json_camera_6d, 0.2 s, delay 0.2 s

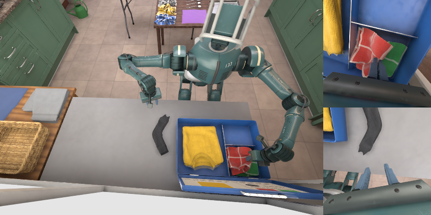R -55 -23 879, 5 46 89, -96 26 -9, 40. L 486 287 806, -15 45 88, 99 12 11, 2. Base. Camera 1725, -5 -46 -89
{"right": {"position": [-0.055, -0.023, 0.879], "rotation": [0.271, 0.849, -0.454, -0.962, 0.261, -0.086], "gripper": 0.040}, "left": {"position": [0.486, 0.287, 0.806], "rotation": [0.055, -0.884, 0.464, 0.987, 0.119, 0.109], "gripper": 0.002}, "base": [0.000, 0.000, 0.000]}

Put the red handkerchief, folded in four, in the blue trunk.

{"right": {"position": [-0.055, -0.023, 0.879], "rotation": [0.271, 0.849, -0.454, -0.962, 0.261, -0.086], "gripper": 0.040}, "left": {"position": [0.515, 0.298, 0.826], "rotation": [0.057, -0.883, 0.465, 0.997, 0.075, 0.021], "gripper": 0.000}, "base": [0.000, 0.000, 0.000]}
